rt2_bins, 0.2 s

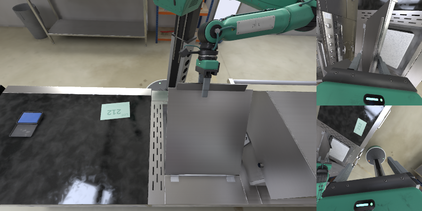R 543 91 1520, 0 0 -100, 0 -100 0, 110. L 489 538 1194, 38 39 -84, -59 -59 -55, 49. Camera 886 671 1623, -43 -39 -82, -71 71 3

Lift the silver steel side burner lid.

0 128 128 128 128 128 128 0 147 147 151 126 130 128 143
